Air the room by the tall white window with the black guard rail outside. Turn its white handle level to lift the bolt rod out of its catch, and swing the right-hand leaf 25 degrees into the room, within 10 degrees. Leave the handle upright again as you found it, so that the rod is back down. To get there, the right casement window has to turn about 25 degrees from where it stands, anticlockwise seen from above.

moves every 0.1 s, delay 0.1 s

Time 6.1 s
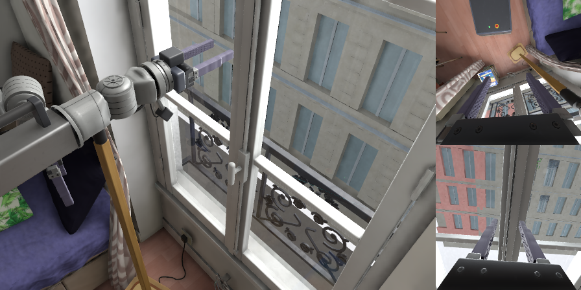C545 R507597415574500568432500574048e445597353 L422660371500600500456500590080e399597360

R500499499
hold
hold
R500501499 L500501499
R500504499e499505501 L500504499e500505500
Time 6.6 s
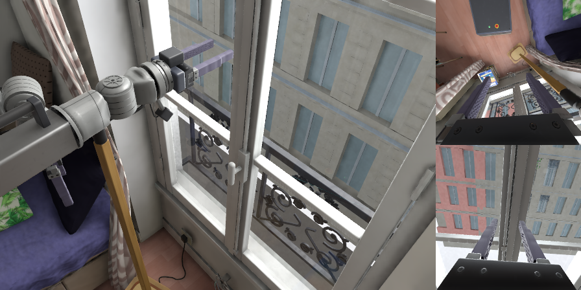C545 R507597415574500568432500574048e445597353 L422660371500600500457500590080e399597360

R500508499e499509501 L500508499e500509500
R500511499e499513501 L500512500e500513500
R500515500e499516501 L500516500e500516500
R499518500e499520501 L500519500e500520500
R499521499e499522501 L500522499e500522500
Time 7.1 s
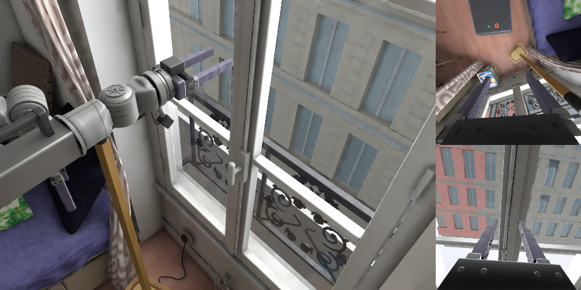C545 R507603415574500568432500574048e445602353 L422665371500600500457500590080e399602360

R500525499e499524500 L500525499e500524500
R500528499e500524501 L499528499e499524500
R500529499e500524501 L499530499e499524500
R500528499e499524500 L500530500e500524500
R500526499e500524501 L500530500e500524500
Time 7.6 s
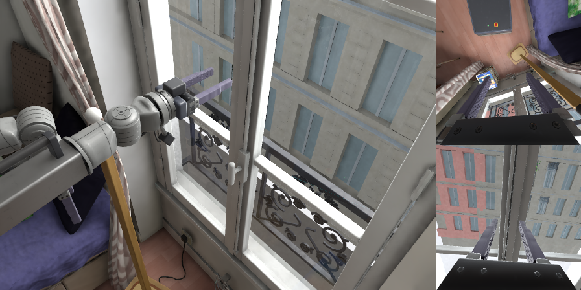C545 R507616415574501568432500574048e445613353 L422677371500600500456500590080e399613360

R500526499e499524501 L500530500e500524500
R500525499e499524501 L500529499e500524500
R499526500e499524501 L500531499e500524500
R499526500e499524501 L500531499e500524500
R500526499e499524501 L500530499e500524500
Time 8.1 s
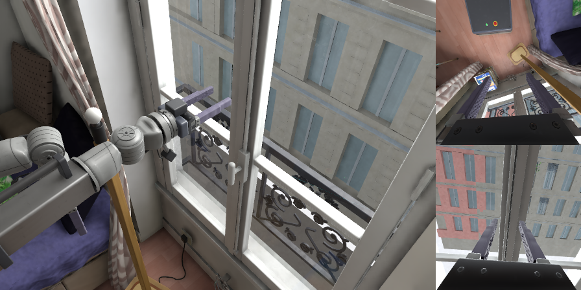C545 R507628415574502568432500574048e445626353 L422690371500600500456500590080e399626360

R500526499e500524500 L499531499e500524500
R500526499e500524500 L499531500e499524500
R500525499e499524501 L500530500e500524500
R500525499e499524501 L500530500e500524500
R500525500e499524501 L500530499e500524500
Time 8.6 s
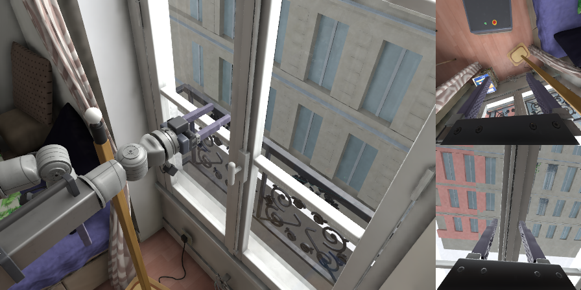C545 R507641415574502568432500574048e445638353 L422702371500600500456500590080e399638360

R500526500e499524501 L500530499e500524500
R499526500e499524501 L500531499e500524500
R499525499e499524500 L500530500e500524500
R500525499e499524500 L500530500e500524500
R500525499e500524500 L500530500e500524500
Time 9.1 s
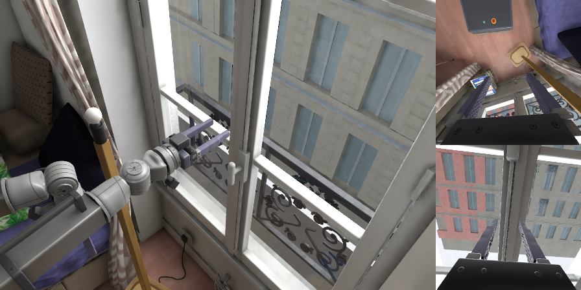C545 R507653415574502568432500574048e445651353 L422715371500600500457500590080e399651360

R500526499e500524501 L500530499e499524500
R500526499e499524501 L499530499e499524500
R500525499e499524501 L499529499e499524500
R500526499e500524501 L500530500e500524500
R500525500e499524501 L500530500e500524500
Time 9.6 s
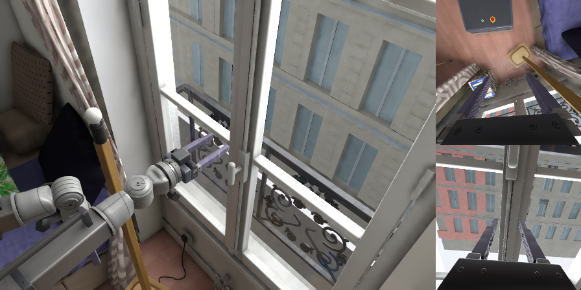C545 R507666414574502568432500574048e445663353 L422727371500600500457500590080e399663360

R500525500e499524501 L500530500e500524500
R499525500e499524501 L500530499e500524500
R499526499e499524500 L500530499e500524500
R500526499e499524500 L500530499e500524500
R500525499e500524500 L500530500e500524500
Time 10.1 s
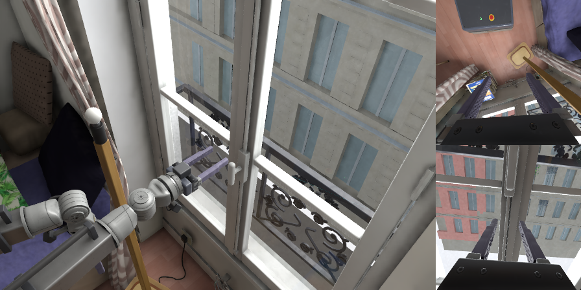C545 R507678415574502568432500574048e445676353 L422740371500600500456500590080e399676360

R500525499e500524501 L500530500e500524500
R500526499e499524501 L500530500e500524500
R500525500e500524501 L499529499e499524500
R500522500e500524501 L499526499e499524500
R500518500e499523501 L500522499e500523500
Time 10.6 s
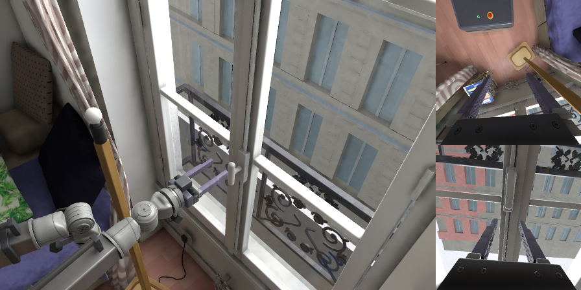C545 R507691415574501568432500574048e445688353 L422752371500600500456500590080e399688360

R500514499e499518500 L500517500e500518500
R500510499e499512500 L500511500e500512500
R499506499e499507500 L500506500e500507500
Re499504501 L500503499e500504500
Le500501500
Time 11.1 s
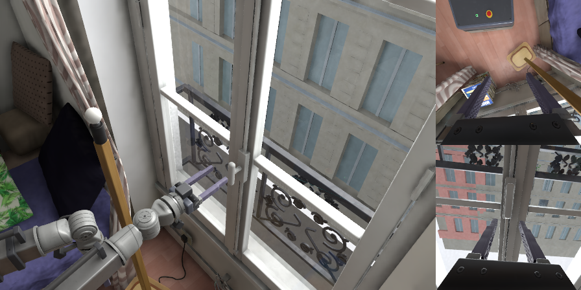C545 R507697415574500568432500574048e445697353 L422759371500600500456500590080e399697360

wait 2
R500501499 L500501500
R500507499e500508501 L500507500e500508500
R500515500e500516501 L500516500e500516500
R500521500e500522501 L500522500e500522500
R500522500e500523501 L500523500e500523500
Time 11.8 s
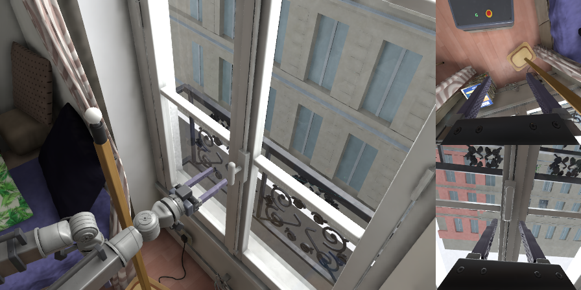C545 R507700414574500568432500574048e445700353 L422762371500600500457500590080e399700360

R500517499e500518500 L500517499e499518500
L499508499
hold
hold
hold
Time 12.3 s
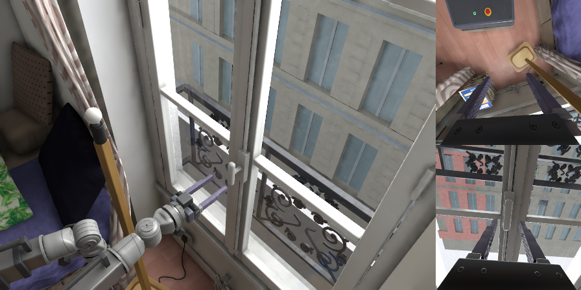C545 R507707415574500568432500574048e445707353 L422769371500600500456500590080e399707360

R501499500
R505499504
R511499509500501500500
R518498515
R522498519500501500488
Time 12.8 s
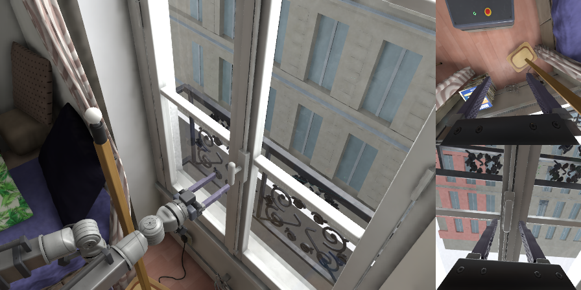C545 R510707417574500567433500574048e447707355 L422769371500600500456500590080e399707360

R523498520
R521499518500500500481
R517499514
R512499510
R506498505
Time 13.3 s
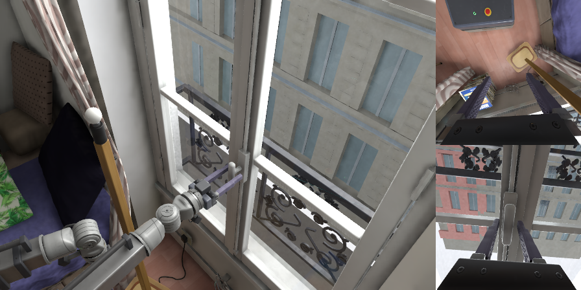C545 R520707426574500567433500574036e457707364 L422769371500600500456500590080e399707360

hold
hold
R500499499500500500471
R500499500
hold
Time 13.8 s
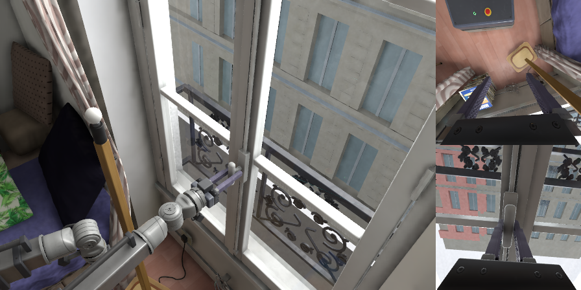C545 R521707426574500567433500574021e458707365 L422769371500600500457500590080e399707360

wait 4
R500499500506500505500
R500499500513500512500
R500499500523500521500
R500499500530500527500
R500499500534500531500
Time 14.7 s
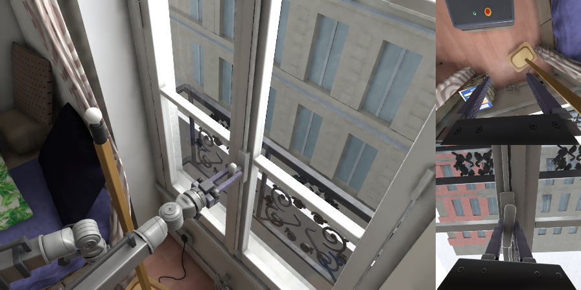C545 R521707426574500567434479572021e459707365 L422769371500600500456500590080e399707360

R500499500535500531500
R500499500535500532500
R500499500535500532500
R500499500535500532500
R500499500534500530500
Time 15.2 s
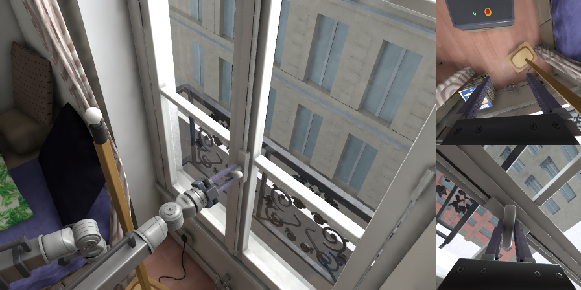C545 R521707426574500567463416541021e459707365 L421769371500600500456500590080e399707360

R500499500528500525500
R500499500520500518500
R500499500511500510500
hold
hold
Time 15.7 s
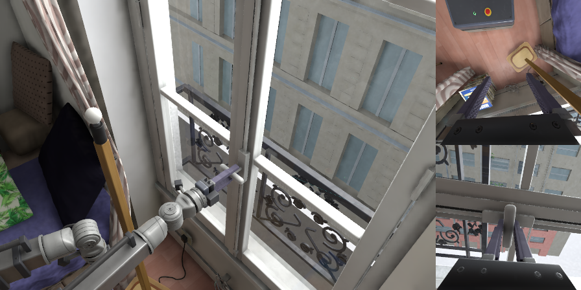C545 R521707426574500567498400502021e459707366 L421769371500600500456500590080e399707360

hold
R496499496500499499500
R492499491500497499500
R485498483500494499500
R480499477500492500500
R481500477500493500500
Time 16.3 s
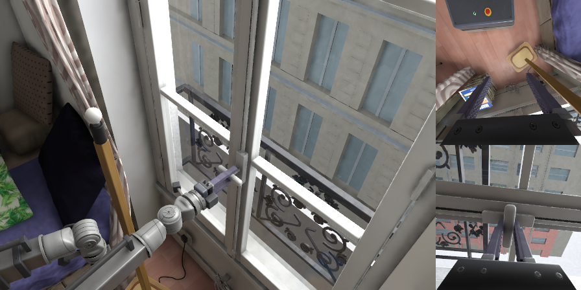C545 R519707424572500569499400501021e458706362 L421769371500600500456500590080e399706360

R484499480500494500500
R488499484500496499500
R489499485500496499500
R487499482500495499500
R482499474500493499500
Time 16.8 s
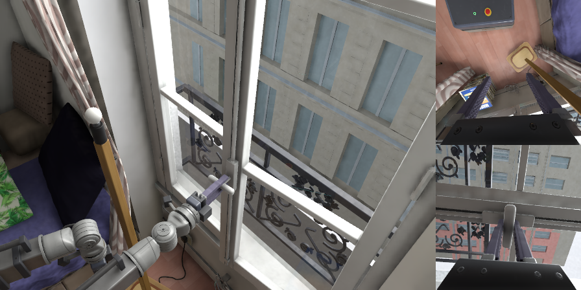C545 R512707416565500576499400500021e455707350 L421769371500600500456500590080e399707360

R479499468500491499500
R478499464500491499500
R480499464500491499500
R481499464500491499500
R483499464500492499500
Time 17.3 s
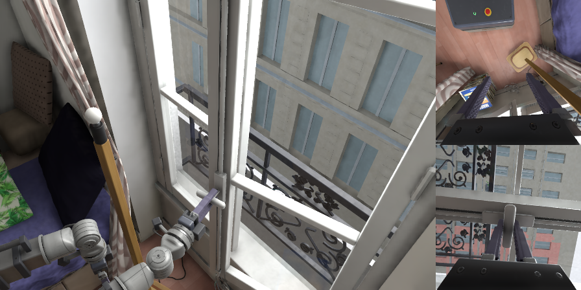C545 R504707402552500585499400500021e453707332 L421769371500600500457500590080e399707360

R484499465500492499500
R487499468500493499500
R490499475500495499500
R494499484498498495500
R497499491495500488500
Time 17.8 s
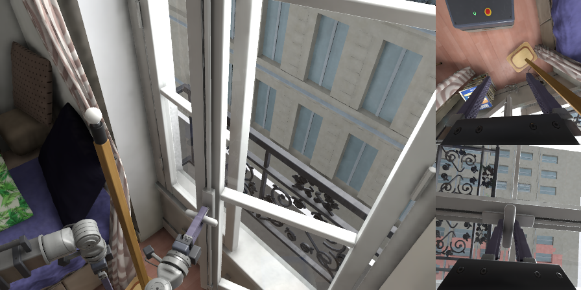C545 R497707388539500592499400500021e453707316 L421769371500600500456500590080e399707360

R498499495491501478500
R498499496487501467500
R499499497483501459500
R499499497482501455500
R499499497481501454500
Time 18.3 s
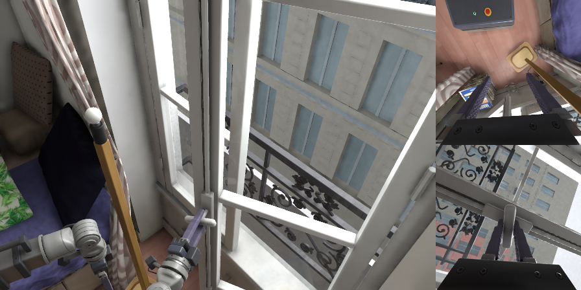C545 R497707387538500593462409516021e453706314 L421769371500600500457500590080e399706360

R499499497481501454500
R499499497482501454500
R499499497482501455500
R499499497483501458500
R499499497486500466500
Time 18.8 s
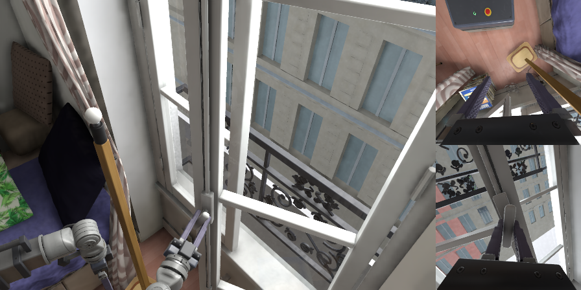C545 R497707387539500592414465536021e452707314 L421769371500600500457500590080e399707360

R498499497491500477500
hold
R498499497498500495500
hold
hold
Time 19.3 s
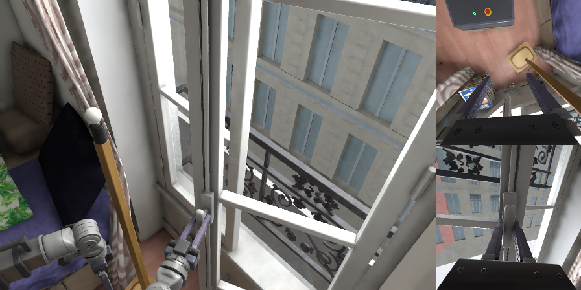C545 R497707387539500592408499539021e452707314 L422769371500600500456500590080e399707360

R499499497500500498511
hold
hold
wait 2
R499498499500500499500
R498499497500500499540 L500499500
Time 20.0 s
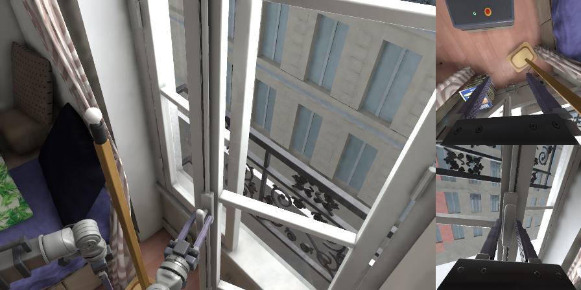C545 R497707386539500592408500539032e452707314 L422769371500600500457500590080e399707360

R496499491500500500540
R493499482500500500540
R489499473
R486499467
R484499464
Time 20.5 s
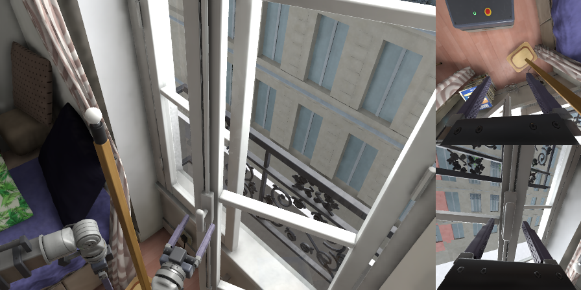C545 R494707380539500592408501539067e449707308 L422769371500600500456500590080e399707360

R486499467
R489499474
R493499484
hold
R499500498
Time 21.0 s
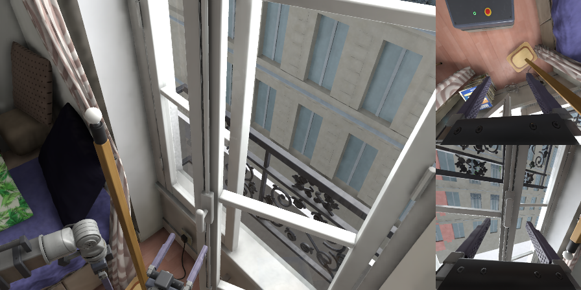C545 R488706366539500592408501539080e442707295 L422769371500600500456500590080e399707360

hold
hold
R500499500
hold
hold
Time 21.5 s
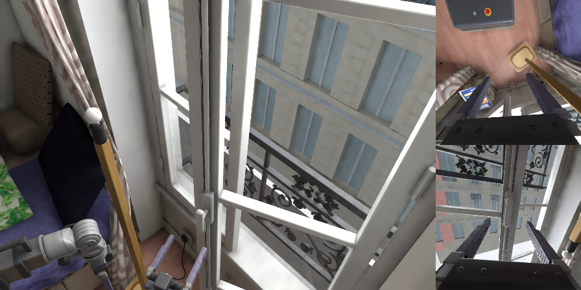C545 R488707365539500592408501539080e442707295 L422769371500600500457500590080e399707360

hold
hold
hold
hold
hold
